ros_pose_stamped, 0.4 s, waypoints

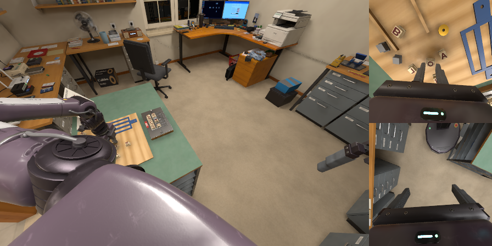R 388 -217 380, 0 0 -100, 0 100 0, 110. L 177 575 55, 0 0 -100, 86 51 0, 26. Base. Head 35 50. Camera 117 47 662, 52 37 -77, 57 -82 0
right_pose: {position: {x: 0.3877, y: -0.2167, z: 0.3798}, orientation: {x: 0.000, y: -1.000, z: 0.001, w: 0.001}}
right_gripper: {position: 0.1100}
left_pose: {position: {x: 0.1766, y: 0.5753, z: 0.0550}, orientation: {x: 0.496, y: 0.868, z: 0.000, w: 0.001}}
left_gripper: {position: 0.0260}
base: {forward: 0.0000, left: 0.0000, turn_left: 0.000}
head: {pan: 0.612, tilt: 0.873}

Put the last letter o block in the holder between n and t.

right_pose: {position: {x: 0.3865, y: -0.2170, z: 0.3802}, orientation: {x: 0.000, y: -1.000, z: 0.000, w: 0.000}}
left_pose: {position: {x: 0.1760, y: 0.5754, z: 0.0306}, orientation: {x: 0.502, y: 0.865, z: 0.000, w: 0.001}}
head: {pan: 0.610, tilt: 0.873}
